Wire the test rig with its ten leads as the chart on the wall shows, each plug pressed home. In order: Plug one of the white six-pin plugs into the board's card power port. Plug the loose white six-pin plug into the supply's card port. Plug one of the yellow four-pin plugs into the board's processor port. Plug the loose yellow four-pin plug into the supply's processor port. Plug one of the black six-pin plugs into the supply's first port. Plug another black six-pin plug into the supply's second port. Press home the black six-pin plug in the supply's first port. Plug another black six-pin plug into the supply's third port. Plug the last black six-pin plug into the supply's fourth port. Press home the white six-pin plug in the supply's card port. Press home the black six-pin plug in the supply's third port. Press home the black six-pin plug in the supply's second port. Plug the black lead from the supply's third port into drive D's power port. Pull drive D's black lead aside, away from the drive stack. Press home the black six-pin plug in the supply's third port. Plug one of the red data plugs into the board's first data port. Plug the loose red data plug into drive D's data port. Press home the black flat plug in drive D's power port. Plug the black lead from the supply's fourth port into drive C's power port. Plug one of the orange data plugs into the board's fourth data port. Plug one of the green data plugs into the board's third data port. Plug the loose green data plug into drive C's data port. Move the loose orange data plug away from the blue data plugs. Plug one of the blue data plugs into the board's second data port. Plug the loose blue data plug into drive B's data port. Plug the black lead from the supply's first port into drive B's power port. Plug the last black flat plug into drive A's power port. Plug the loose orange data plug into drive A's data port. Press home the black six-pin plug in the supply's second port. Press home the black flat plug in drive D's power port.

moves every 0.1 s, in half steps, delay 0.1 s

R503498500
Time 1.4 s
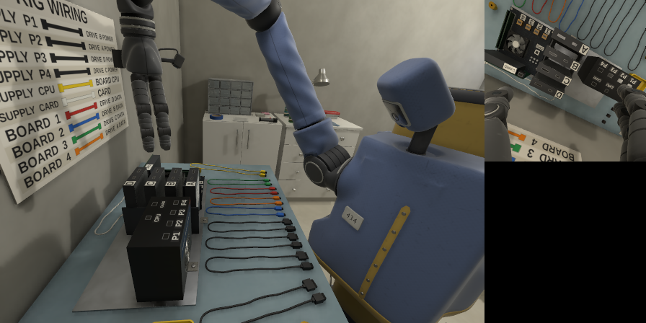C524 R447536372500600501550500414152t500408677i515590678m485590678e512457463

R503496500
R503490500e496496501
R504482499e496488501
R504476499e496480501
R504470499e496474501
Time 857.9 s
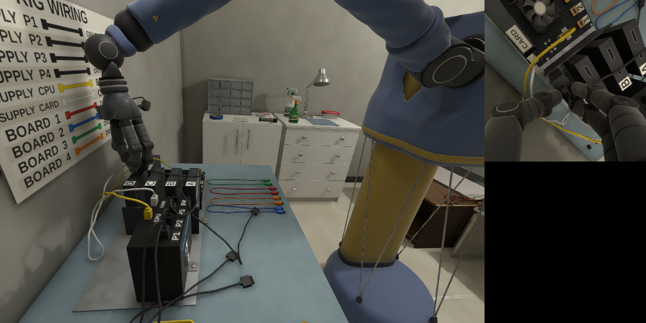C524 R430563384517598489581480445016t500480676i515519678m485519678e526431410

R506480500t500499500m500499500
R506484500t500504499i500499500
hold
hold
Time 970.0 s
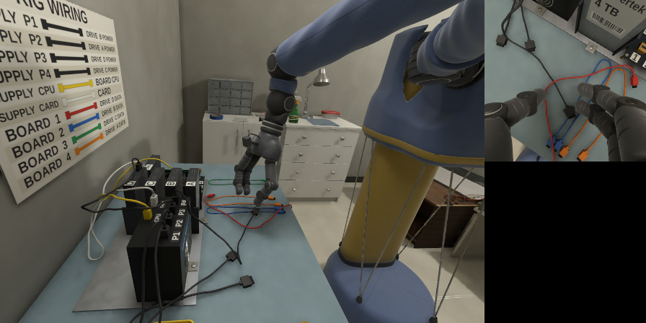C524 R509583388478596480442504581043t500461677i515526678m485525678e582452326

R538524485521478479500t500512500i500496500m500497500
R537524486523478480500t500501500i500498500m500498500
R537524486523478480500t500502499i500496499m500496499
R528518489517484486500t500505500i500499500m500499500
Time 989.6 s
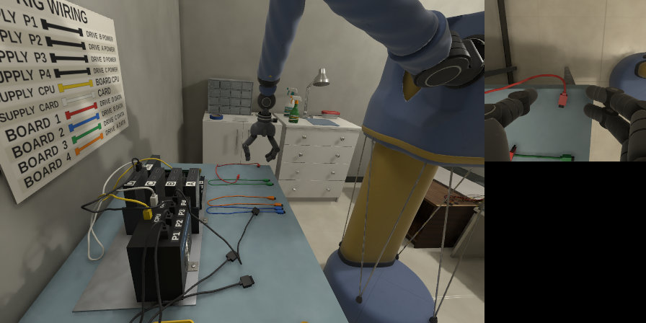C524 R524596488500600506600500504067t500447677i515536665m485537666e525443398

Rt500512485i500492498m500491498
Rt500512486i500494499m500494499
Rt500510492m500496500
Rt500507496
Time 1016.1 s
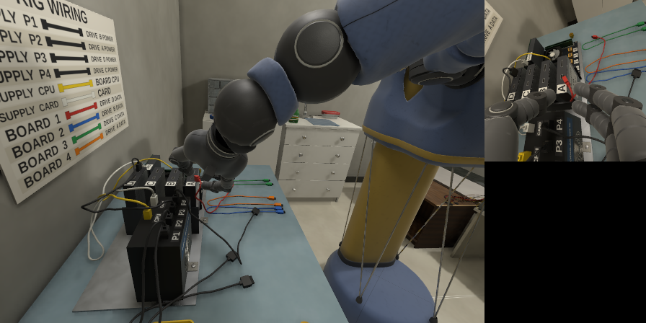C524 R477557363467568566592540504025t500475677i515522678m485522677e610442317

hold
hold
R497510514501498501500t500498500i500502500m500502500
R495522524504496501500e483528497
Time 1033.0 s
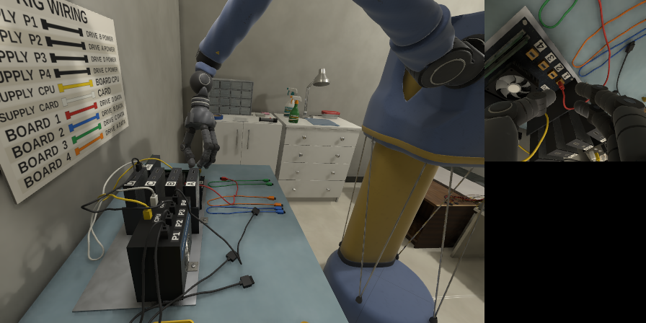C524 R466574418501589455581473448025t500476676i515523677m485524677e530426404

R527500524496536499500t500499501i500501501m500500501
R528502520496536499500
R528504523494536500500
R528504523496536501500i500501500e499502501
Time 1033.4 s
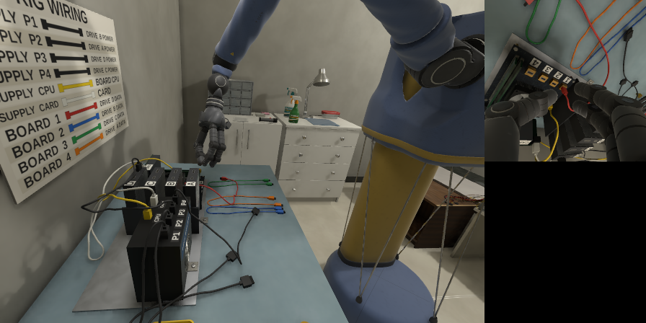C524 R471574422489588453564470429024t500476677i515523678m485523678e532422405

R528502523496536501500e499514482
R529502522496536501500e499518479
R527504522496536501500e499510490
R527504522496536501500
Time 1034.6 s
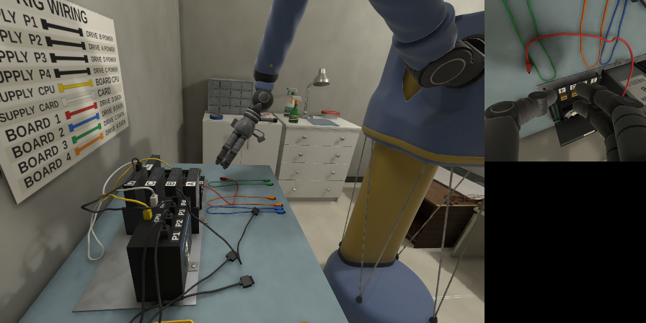C524 R486581436451582470495463407025t500476677i515523678m485523678e534420401

R521522524499538504500
R521526524499536504500
R521528524499536504500
R518530524499536504500
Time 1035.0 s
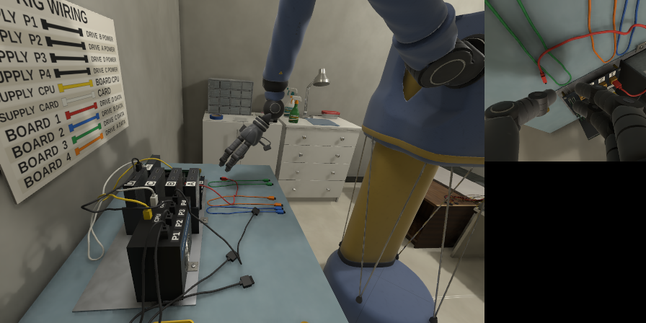C524 R490587441442580484472461412025t500475677i515523678m485523678e534421399

R518530524500536506500
R518532524501538504500
R515522519500530503500
R510508510
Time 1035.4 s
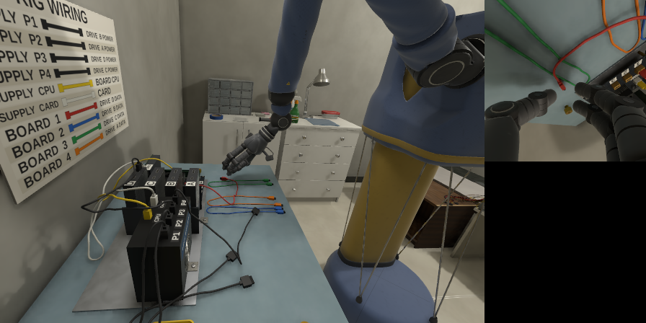C524 R494594446437577499451459423025t500475677i515524678m485523678e534425395

R504500504
hold
hold
R487498504516498493500
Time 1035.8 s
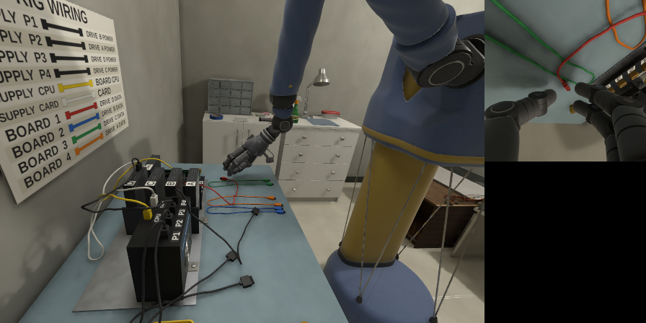C524 R494594447436577501449459425025t500475677i515524678m485523678e534426394

R472496508528496486500
R466494508534496483500
R467496509534496483500
R465496509536496485500
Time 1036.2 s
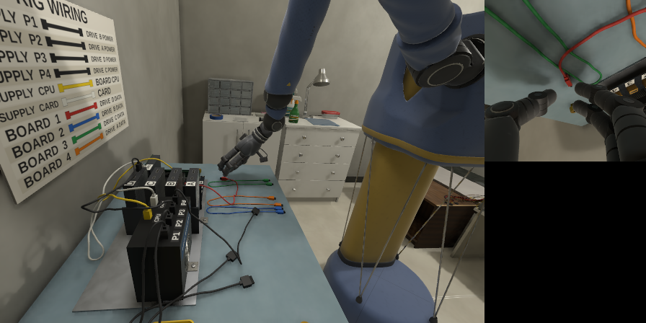C524 R489594449443581515448479417025t500475677i515524678m485523678e539424385

R465498509536498485500
R469502508534498486500
R473508507530498488500
R482514504518498493500
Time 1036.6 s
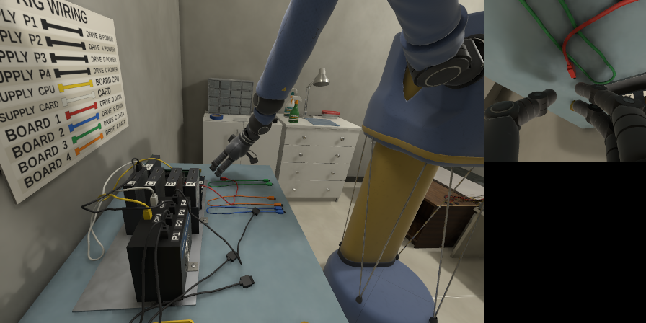C524 R482595451452581533450506414025t500475677i515524678m485523678e544427374

R492518500
R499516493e486518508
R502508484
R506504477
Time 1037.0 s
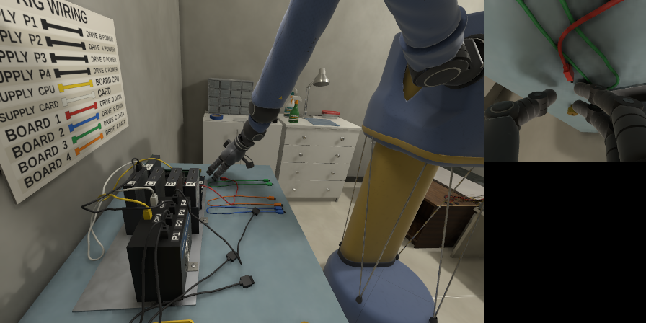C524 R479599450453580537450511414024t500475677i515521677m485523678e543431372

R507500476
R512492480i500505502
R516484490497500500500i500506503
R521482502486500505500
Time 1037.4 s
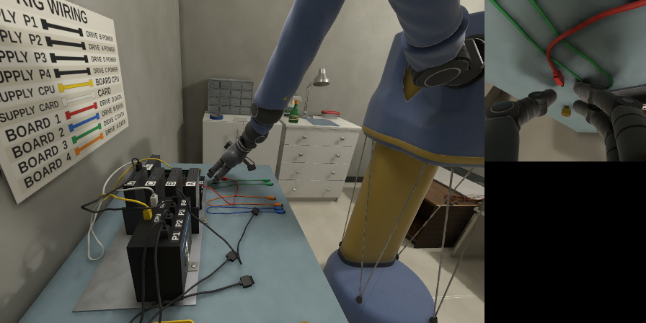C524 R481598445453580537450511414025t500475677i515523678m485523678e545430370

R525488509476498512500i500501500
R528498514470498515500i500499499
R525504512466498517500
R527508510466496517500
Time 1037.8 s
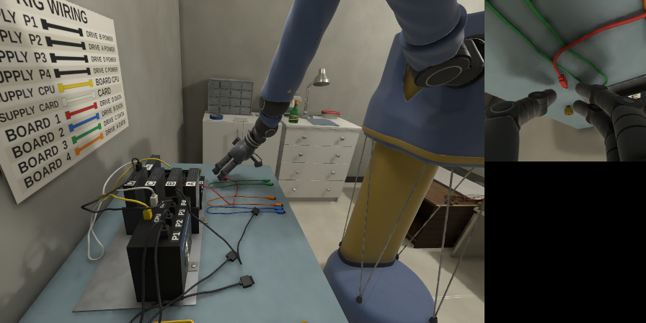C524 R486597446446581523451491413026t500475677i515524678m485523678e543426376

R524506510467496515500
R515502507479498510500
hold
R504498501497500503500
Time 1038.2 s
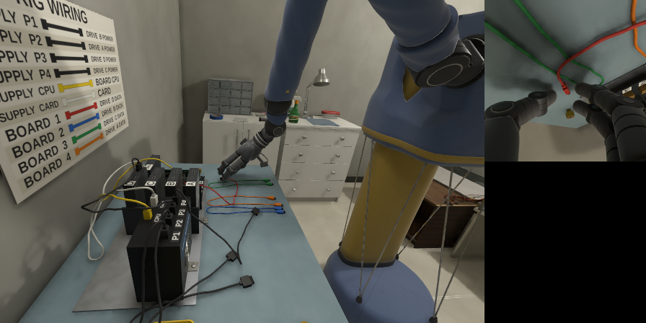C524 R489598447439579507454472416026t500475677i515524678m485523678e536429387

hold
hold
hold
hold
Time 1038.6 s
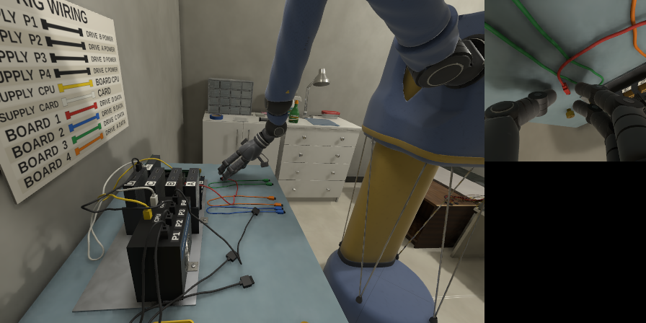C524 R489598447438578507454471416026t500475677i515524678m485523678e535429388

R496498504487502498500t500505500i500495500m500494500
R491498506477504497500
R493502507479504498500i500495500
R494504506486502500500t500507498i500495498m500495498
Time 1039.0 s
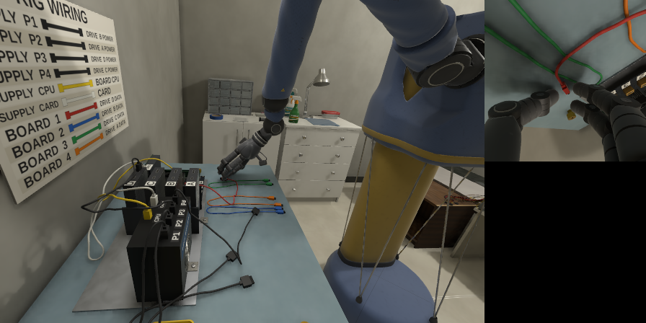C524 R488599447439579501452463421017t500480677i515520678m485518678e533430392

R496504501t500501500i500498500m500500499
R497504500m500501500
R500502500
Rt500497501
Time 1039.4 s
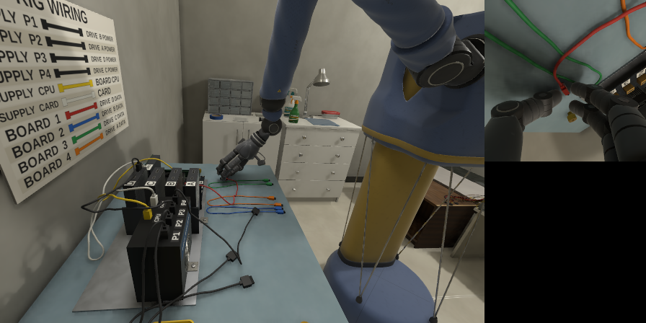C524 R487600448439579498451460422011t500484676i515517678m485517678e531431395

Rt500496502
Rt500495502
Rt500500502i500495500m500496500
Rt500502501
Rt500503501i500494500m500495500
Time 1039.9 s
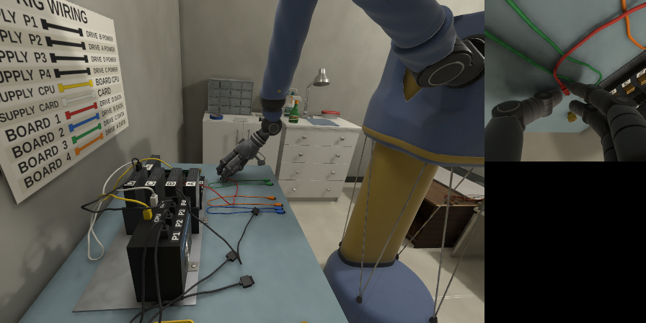C524 R487600448439579498451460422008t500485676i515515678m485516678e531431395

Rt500504501i500494500m500495500
Rt500504501i500494500m500495500
Rt500498500i500499499m500495500
Rt500501499i500497498m500500499
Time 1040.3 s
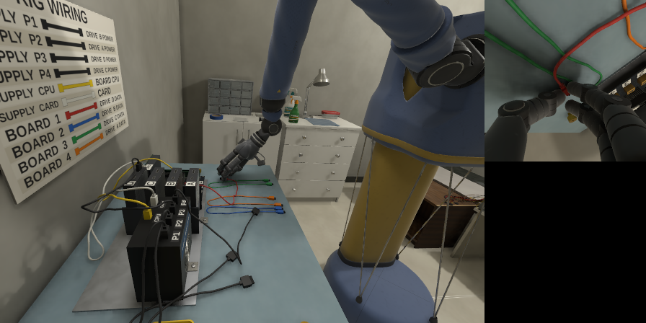C524 R487600448439579498451460422000t500489677i515512679m485510678e531431395

R501500501499500499500t500504498i500494498m500499499
Rt500505498i500494498m500499499
R501498501
hold
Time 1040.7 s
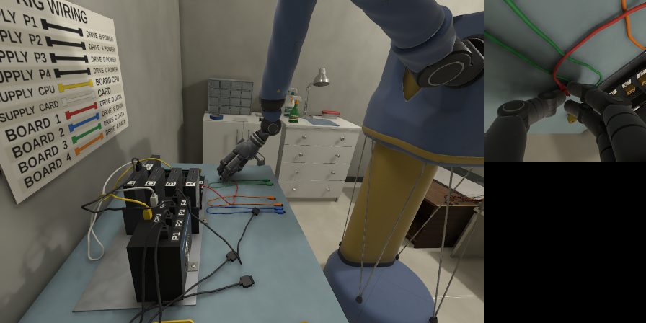C524 R487600447440580497451460423000t500490676i515511679m485509677e531431395

Rt500503499
Ri500496498m500501500
R503498503497500500500
R501502504484500501500t500502499
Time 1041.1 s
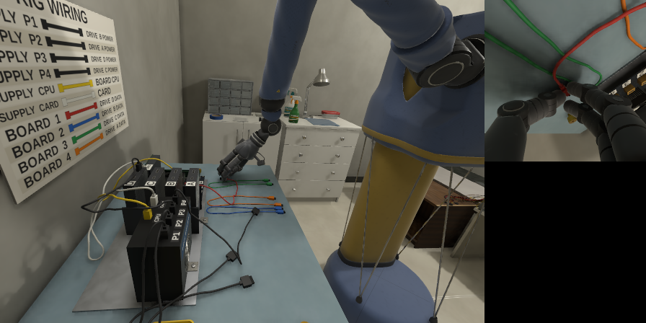C524 R487600447440580497451460423000t500490676i515511679m485509677e531431396

R501504507473500504500
R497502511479496501500
R490500513490492501500
R486498511497490503500i500494498m500499500
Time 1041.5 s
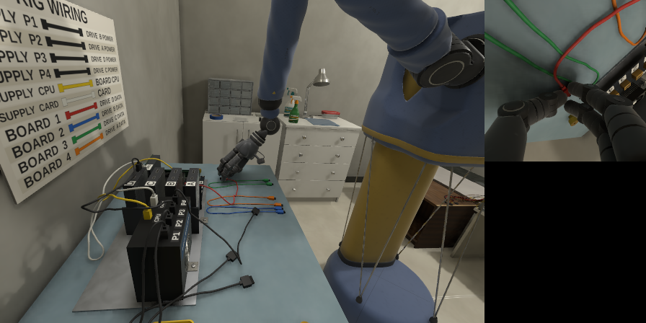C524 R486601448439578486452450428000t500491675i515513679m485509677e526436403

R489500511499490501500t500502500
R490498513500490500500i500493498
R487498513500490500500t500502500m500499500
R486500514500490500500
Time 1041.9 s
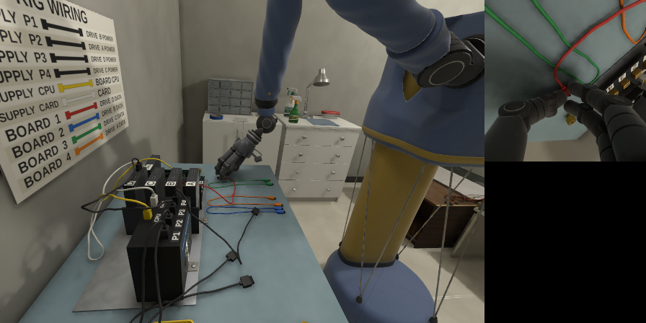C524 R484601450440578481457449425000t500491675i515512679m485508677e524440406

R490500513499490501500
R494500508503494503500
R497502503507498502500
R500504500508500500500
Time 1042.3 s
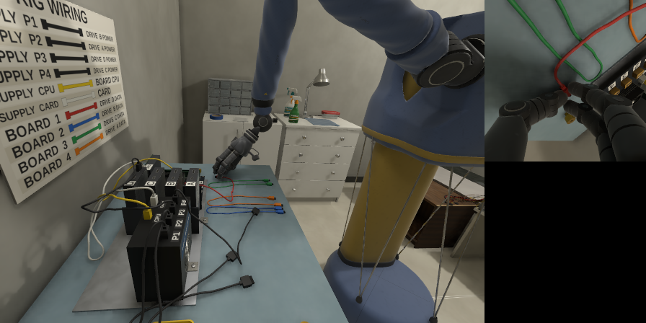C524 R482601452441578479462450422000t500492675i515513679m485508677e522442408

R500506500508500500500
hold
hold
Ri500493498
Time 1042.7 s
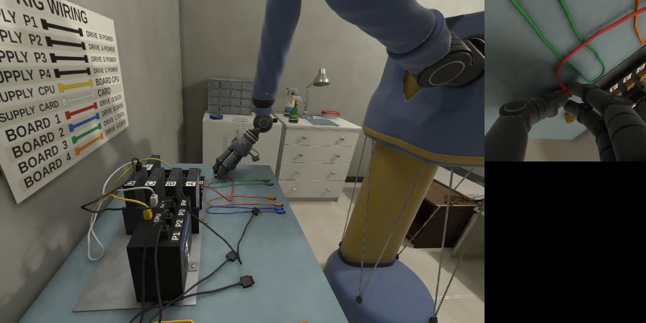C524 R482601452441579483462454420000t500493674i515514679m485508677e524441405

R499502501i500498499
Rt500499500i500501500m500501500
Rt500497500i500502500m500502500
R500502500t500495501i500502500m500504500
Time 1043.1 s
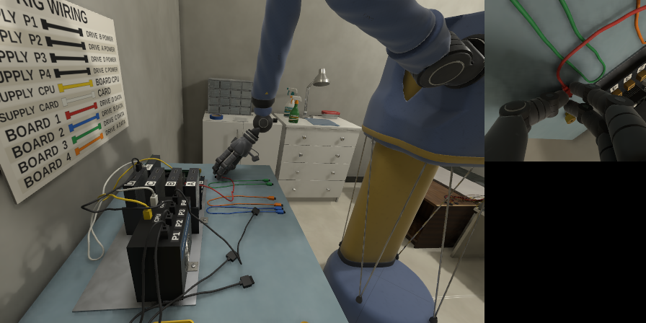C524 R481601452441579483462454420000t500494674i515516680m485509677e524440405

Rt500494501i500503499m500505500
Rt500490503i500501499m500505501
Rt500487504i500500499m500504501
Rt500485505i500498499
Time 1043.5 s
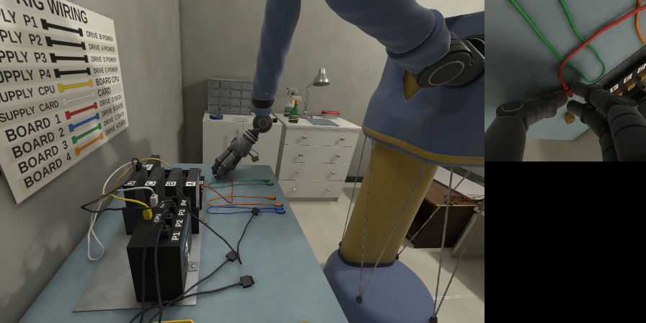C524 R481601451441579483462454420002t500492673i515518679m485514678e524440405

Rt500484505
R503500503t500483505m500501500
R504498504t500482506
Rt500482506
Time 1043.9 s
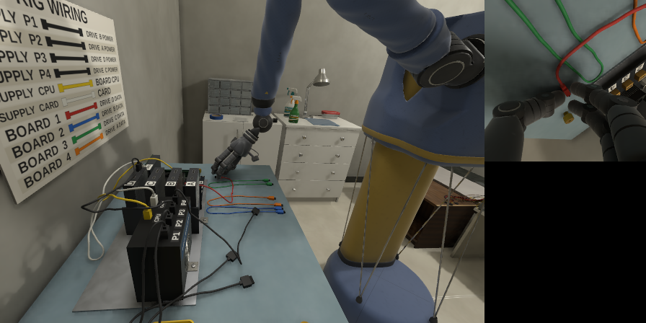C524 R481601451441579482462453420006t500488674i515517678m485516678e524440405

R506504506t500482506
R506506506t500482506
R506508506t500481507
R504508504t500480507
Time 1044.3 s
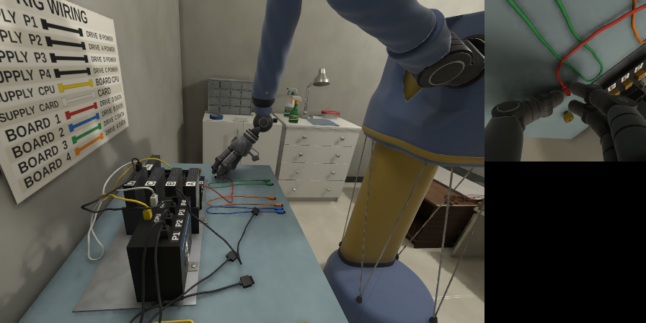C524 R481600451441578482462453420007t500486674i515517678m485516678e524440405

Rt500479507
Rt500478507
Rt500478507
Rt500477507
Rt500497504i500495500m500495500
Rt500501502
Rt500502502i500494500m500495500
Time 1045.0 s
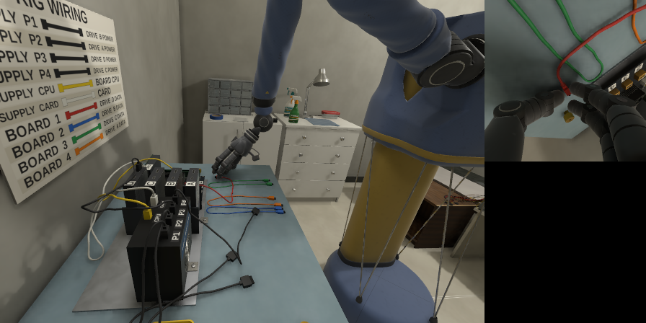C524 R482600452441579483462454420003t500489675i515514678m485514678e524440405

Rt500497502i500499500m500495500
Rt500496502i500497499m500498500
Rt500499501i500495498m500499499
Rt500502500i500492497m500498498
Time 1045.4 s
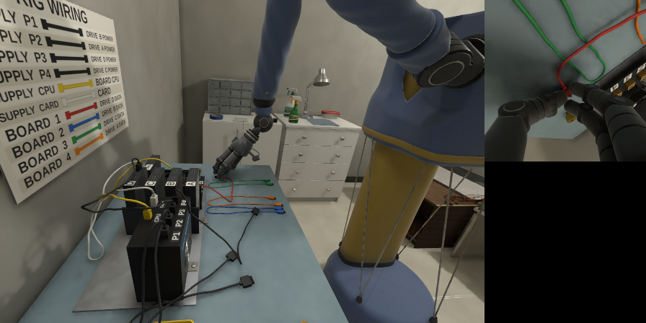C524 R482601452441579483462454420000t500492675i515514679m485509678e524440405

Rt500504499i500491497m500496498
Rt500503499
hold
hold
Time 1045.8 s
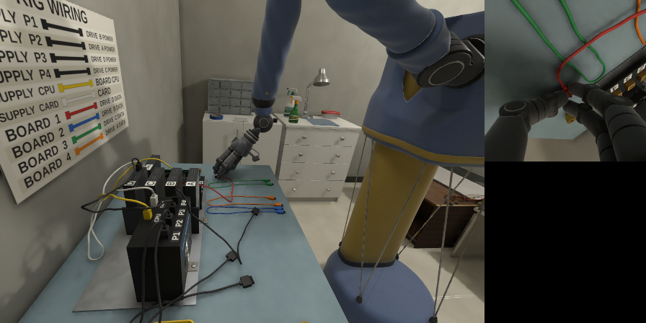C524 R482601452441579483462454420000t500493674i515514679m485507676e524440405

R501498499i500491496
R501494499e498498507
R500490500
R501486501t500502499i500492497
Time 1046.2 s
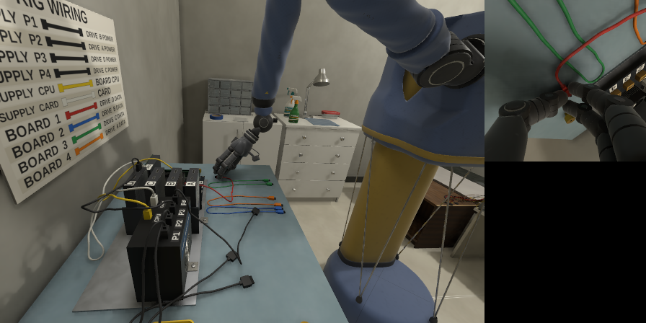C524 R482601451441579483462454420000t500492675i515513678m485507676e524440405

R503488503t500501500i500495498m500501500
Rt500500501i500495499m500502501
hold
Rt500501499
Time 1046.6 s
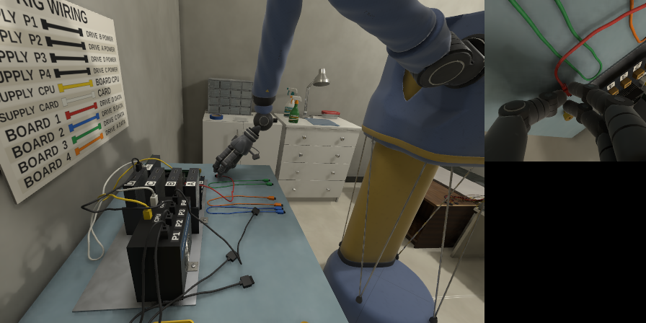C524 R482599451441579483462454420000t500491676i515513679m485508677e524438405

Rt500503498m500499500
hold
hold
hold
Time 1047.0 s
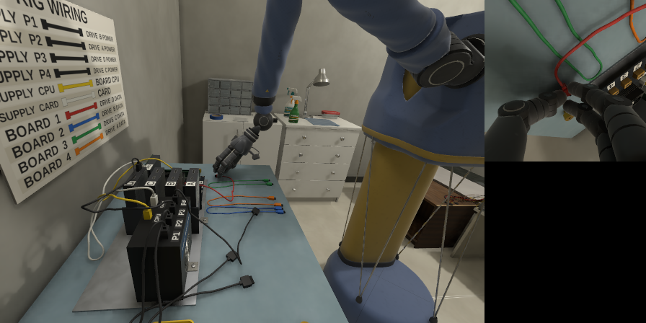C524 R482599451441579483462454420000t500491676i515512679m485507677e524438405

R500486494
R496476487
R492476477
R488482470500498500500
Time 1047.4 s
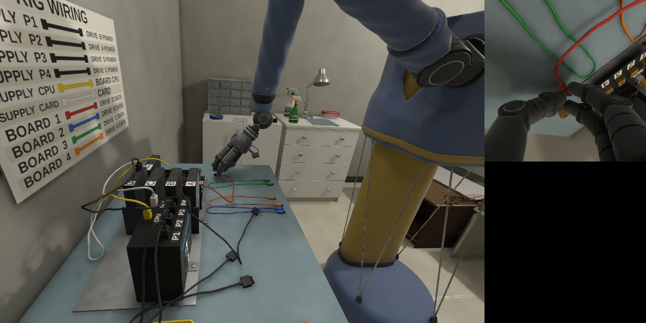C524 R481596449441579483462454420000t500491676i515512679m485507677e526436403

R482486464
R481492460500498500500
R482494459
R481494463
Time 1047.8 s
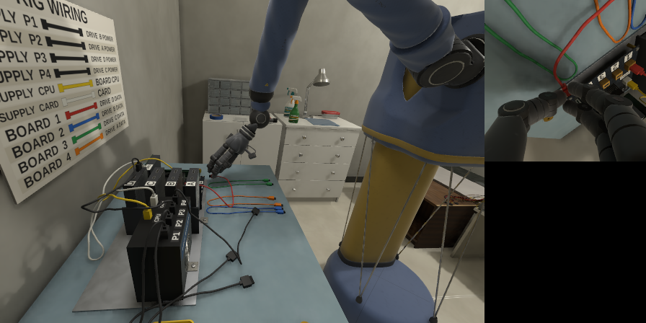C524 R477595441441579482463454419000t500491676i515512679m485507677e529431399

R479494470500498500500
R478496477
R479498484500498500500
R479500490500498500500
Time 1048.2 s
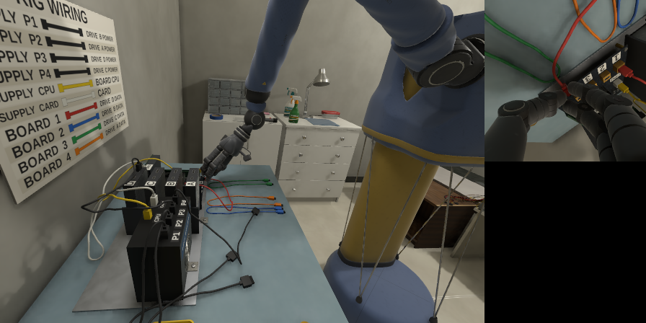C524 R472594434441579481464454419000t500491676i515512679m485507677e531429396

R486502494
R496504499
R499504501t500504499
Ri500495498m500499499
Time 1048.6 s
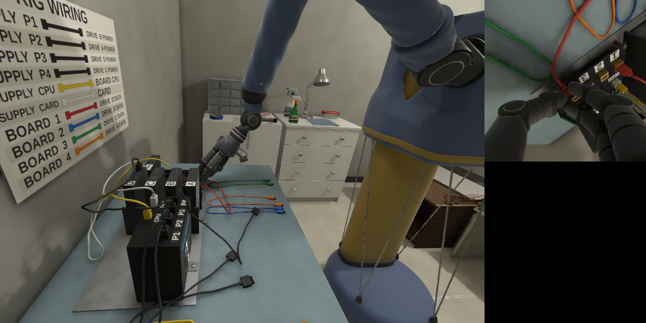C524 R469595433442579481464454419000t500492675i515513679m485507677e531429396

Rt500504499i500493498m500498499
Rt500504499m500497499
Rt500505498i500491497m500496499
R501498496
R503496492
R502498487
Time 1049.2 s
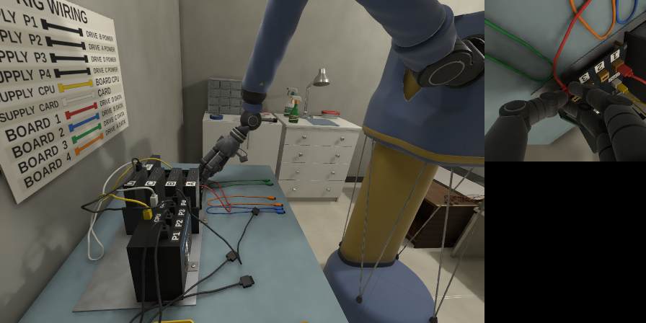C524 R469595433442579481464454419000t500493675i515513679m485506677e531429396

R500500486i500492497m500498499
R500502492i500491497
R501504499
hold
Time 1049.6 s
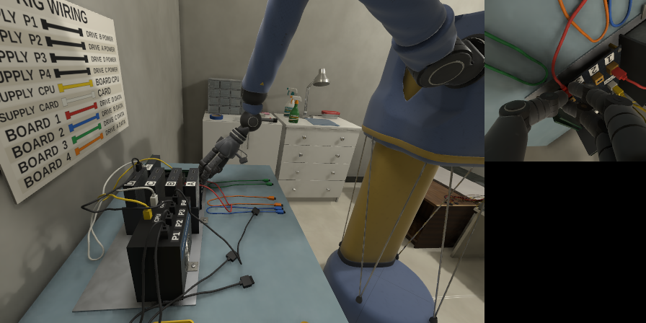C524 R469595430442579481464454419000t500493675i515513679m485506677e532428395

hold
R501500501
R503496503
hold
hold
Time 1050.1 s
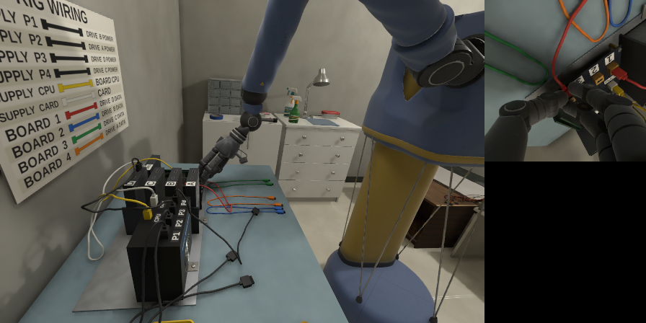C524 R469595430442579481464454419000t500493675i515513679m485506677e532428395

R503496503t500503499i500494497m500499499
R506496503t500501500i500498499m500499500
Rt500499500i500501500m500501500
Rt500498500i500502500m500502500
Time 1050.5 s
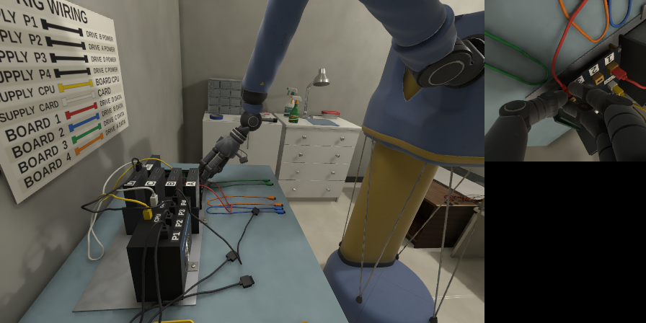C524 R469595430442579481464454419000t500492675i515514679m485506677e532428395

Rt500497500i500503500m500504500
Rt500496500i500504500m500505500
Rt500492501i500504499m500507501
Rt500490501i500501499m500506501
